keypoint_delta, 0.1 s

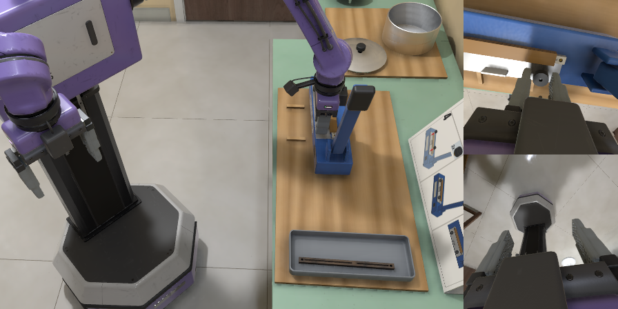R -280 586 449, 0 100 0, -74 0 -67, 94. L 200 869 796, 0 100 0, -8 0 -100, 31. Base. Camera 957, -2 78 63, 100 3 0

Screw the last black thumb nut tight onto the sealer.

R500500500 L500500500531500507470500493 B500500500
